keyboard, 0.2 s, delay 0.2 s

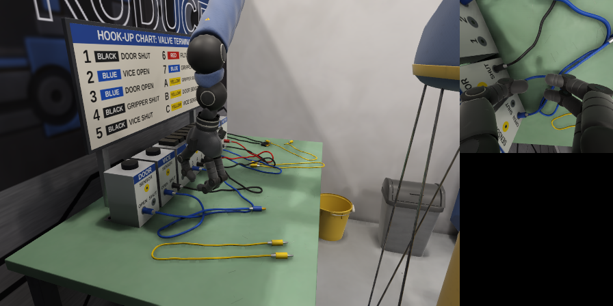R -92 355 734, -18 98 12, 75 21 -62, 27, tips 0 -25 158, 15 24 160, -15 25 160. Base. Camera 1287, 0 33 94, 100 0 0

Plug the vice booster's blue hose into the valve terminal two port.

> d19 r1 s2 q21 l2
